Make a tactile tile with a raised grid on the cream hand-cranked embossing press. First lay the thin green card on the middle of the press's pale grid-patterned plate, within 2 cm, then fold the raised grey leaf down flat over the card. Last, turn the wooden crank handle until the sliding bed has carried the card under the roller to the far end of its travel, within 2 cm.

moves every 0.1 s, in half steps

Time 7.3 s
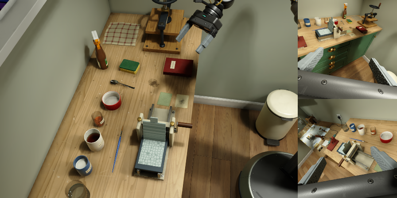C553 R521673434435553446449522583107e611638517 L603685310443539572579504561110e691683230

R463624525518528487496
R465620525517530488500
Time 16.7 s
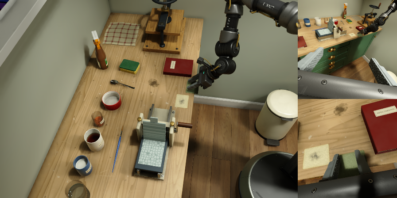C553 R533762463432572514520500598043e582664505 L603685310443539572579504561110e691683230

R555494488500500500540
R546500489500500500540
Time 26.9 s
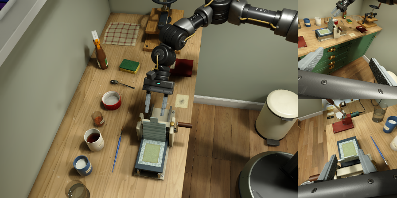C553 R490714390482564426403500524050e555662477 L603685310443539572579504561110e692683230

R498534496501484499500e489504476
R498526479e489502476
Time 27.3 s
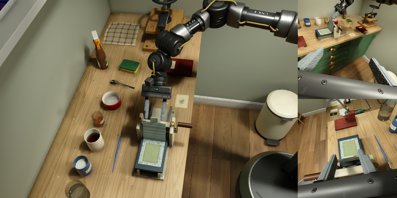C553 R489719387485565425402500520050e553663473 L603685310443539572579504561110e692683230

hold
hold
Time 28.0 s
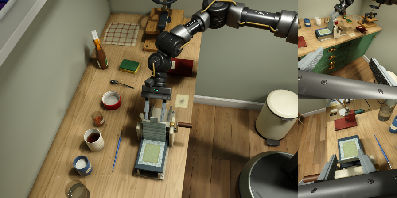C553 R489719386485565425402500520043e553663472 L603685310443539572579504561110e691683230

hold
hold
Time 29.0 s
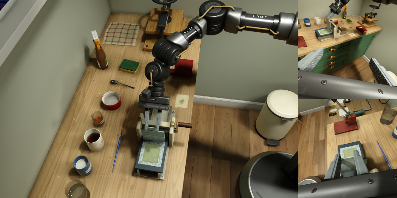C553 R486719373485568428402500520030e548662460 L603685310443539572579504561110e691683230

R486532424507500498500
R488540428507500498500
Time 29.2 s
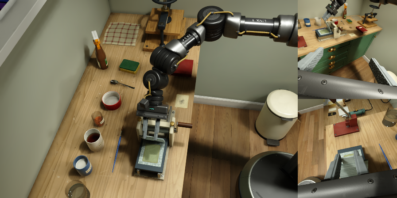C553 R485722366486570430402500520030e545663452 L603685310443539572579504561110e692683230

R490550435507500498500
R490560441507500498500
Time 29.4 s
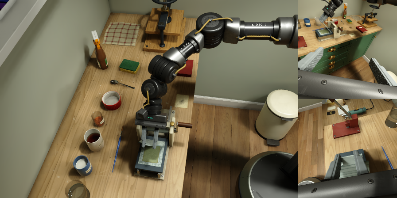C553 R483726359486571431402500520030e543664444 L603685310443539572579504561110e691683230

R491568448507500498500
R493572458507500498508
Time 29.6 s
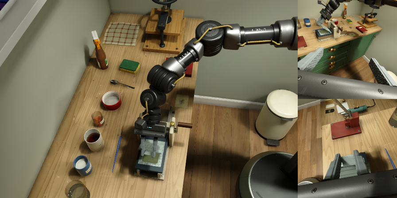C553 R482732354486573433402500520030e543667436 L603685310443539572579504561110e691683230

R496572469507500498500
R498568479507500498507
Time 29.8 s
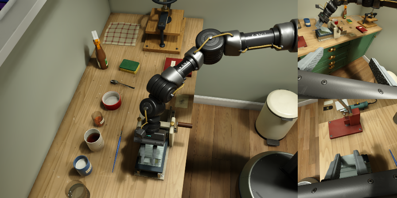C553 R481739350487574435402500520030e543670430 L603685309443539572579504561110e691683230

R500554489
R501540496504500498500
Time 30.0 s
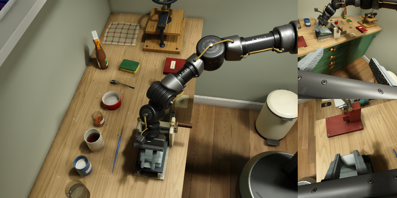C553 R481745348487576436402500520030e543673425 L603685310443539572579504561110e691683230

R501526499
R503516500
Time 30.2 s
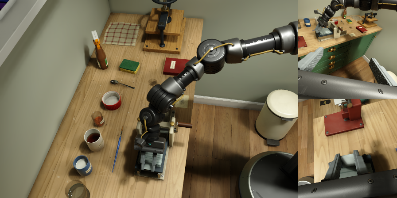C553 R481748348487576437402500520030e543674423 L603685310443539572579504561110e691683230

R501512501
R501510501501500499516
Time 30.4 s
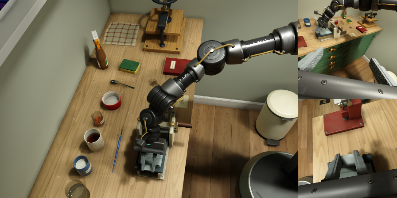C553 R481749348487576437402500520030e544675422 L603685310443539572579504561110e691683230

hold
hold
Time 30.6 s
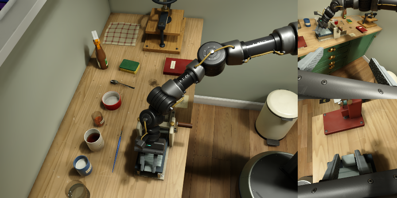C553 R481750348488577437402500520042e544675421 L603685310443539572579504561110e691683230

hold
hold
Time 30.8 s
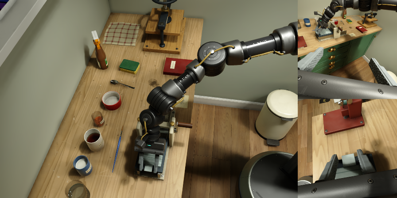C553 R481750348488577437402500520046e544675421 L603685310443539572579504561110e691683230

hold
hold
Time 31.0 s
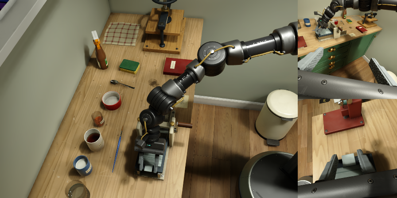C553 R481750348488577437402500520046e544675421 L603685310443539572579504561110e691683230

hold
hold
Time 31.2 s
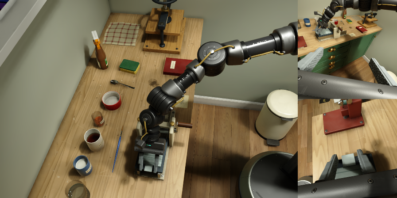C553 R481750348488577437402500520046e544675421 L603685310443539572579504561110e691683230

hold
hold
R501484501
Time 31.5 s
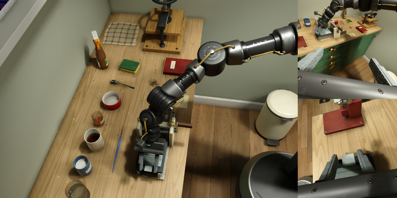C553 R481750348488577437402500520046e544675421 L603685310443539572579504561110e691683230

R503470503
R512452511499510501500
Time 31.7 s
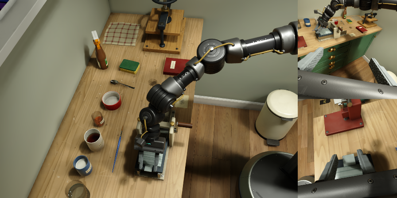C553 R481746348487577437402500520046e543674423 L603685310443539572579504561110e691683230

R523442522496522502500
R535432539492534503500
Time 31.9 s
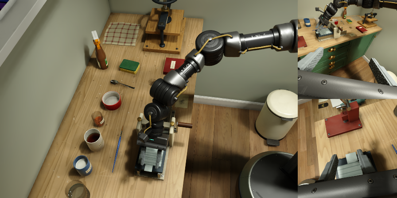C553 R484740351481576438404500529046e543672432 L603685309443539572579503561110e691683230

R541426547490538502500
R547428552489540500500
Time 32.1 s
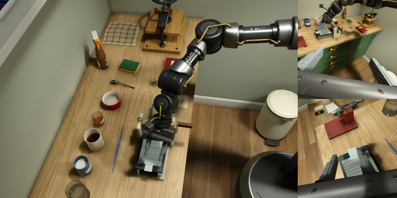C553 R488733356472573438409500542046e544670445 L603685310443539572579504561110e691683230

R550432552489540500500
R553442555490540499500
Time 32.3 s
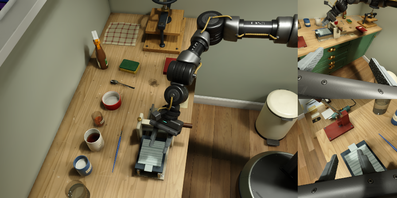C553 R493726362463571440416502555046e546669455 L603685310443539572579504561110e691683230

R554448559491540497500
R553460561490538496500
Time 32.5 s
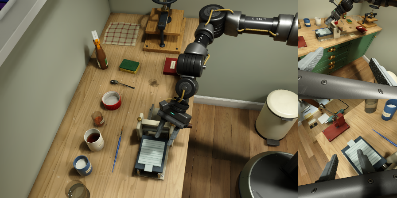C553 R498722367455570444424504565046e549667463 L603685310443539572579504561110e692683230

R550468561487540493500
R549482559487538490500
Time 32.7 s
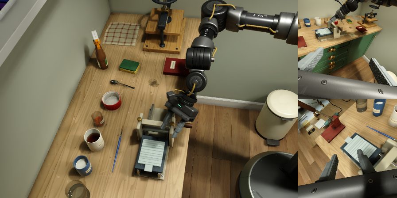C553 R503719374449568447434509575046e552666470 L603685310443539572579504561110e691683230

R544488555487538490500
R541498550486538489500
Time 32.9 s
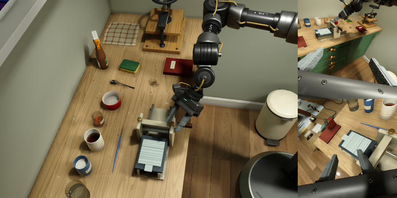C553 R507718379445567451445515582046e554665475 L603685310443539572579504561110e691683230

R537504543484536488500e516492526
R532510539483536486500
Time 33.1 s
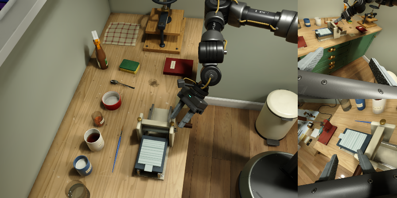C553 R511718383442567454456522587046e556665477 L603685310443539572579504561110e691683230

R528512535481536488500
R525518529481534488500
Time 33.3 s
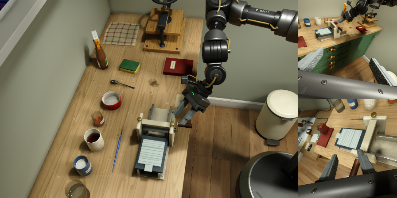C553 R513719387439566457468529590046e557665479 L603685310443539572579504561110e691683230

R520518522481534488500
R518520519480534486500
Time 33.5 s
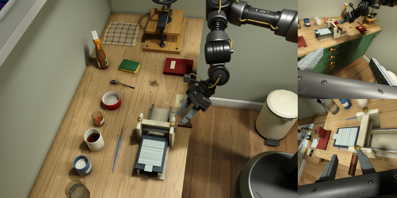C553 R515721389437566460480536591046e558665480 L603685310443539572579504561110e691683230

R515522514478534488500
R514524511478534488500
